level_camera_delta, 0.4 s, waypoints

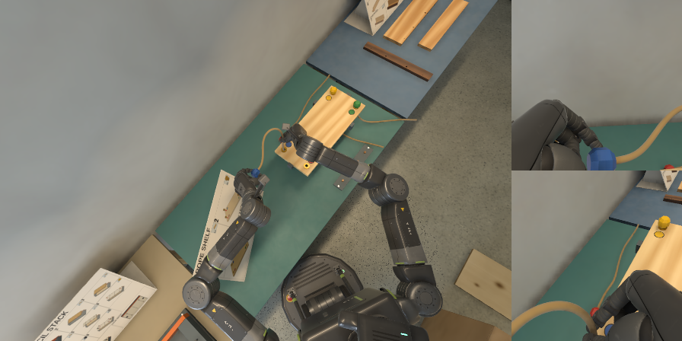R -23 1010 471, -63 77 11, 43 22 88, 0, tips 15 37 125, 16 53 126, 6 45 62, -10 43 56, -22 42 51. L -130 958 310, 32 77 56, 87 0 -50, 13, tips 15 -27 124, 15 -65 125, 7 -45 62, -10 -43 56, -22 -42 51. Base. Camera 2162, -12 94 32, 99 13 0

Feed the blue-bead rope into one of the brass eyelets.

R506586499500500500500t504528487i506473487m500500501r500500500l501499500 L507548499500500500487t503474491i504525490m500500500r500501500l501501501 B500500500
